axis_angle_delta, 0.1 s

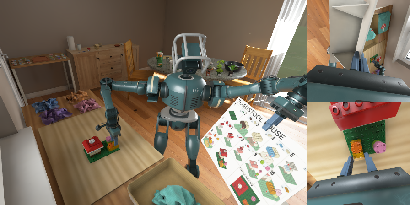R 321 -423 66, 0 0 -100, -73 -68 0, 34. L 541 279 430, 13 -48 -87, 24 -83 50, 3. Base. Camera 1103 -117 828, -86 -7 -50, -10 99 3

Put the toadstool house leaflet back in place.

right position: 0.0 0.0 0.4
left position: 0.0 0.0 0.1; rotation: -0.96 -0.28 0.01 0.3; gripper: 0.0
base: 0.0 0.0 0.0
